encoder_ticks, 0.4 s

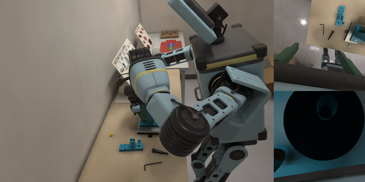R joints 82 20 -90 88 -96 87 69, 409 -61 62, -22 0 -97, 0 100 0, 11. L joints 125 59 -84 124 -64 105 -112, 329 259 383, -2 1 -100, -1 -100 -1, 110. Torso joints 501. Base. Camera 223 896 851, 18 -84 -52, -98 -14 -11
2981,2271,1020,3049,952,3039,2831,11,3468,2717,1089,3453,1315,3243,775,110,501,0,0,2048

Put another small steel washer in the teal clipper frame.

2980,2271,1020,3049,951,3038,2831,26,3468,2717,1089,3453,1315,3243,774,110,501,0,0,2048
